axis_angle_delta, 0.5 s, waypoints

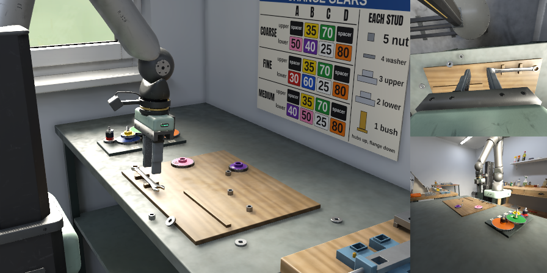R 77 -323 101, 0 9 -100, 100 1 0, 37. Base. Camera -875 54 506, 84 -45 -32, -48 -88 -1

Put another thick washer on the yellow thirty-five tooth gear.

position: -9.8 1.0 -2.9; rotation: -0.99 -0.01 -0.12 4.4
base: 0.0 0.0 0.0
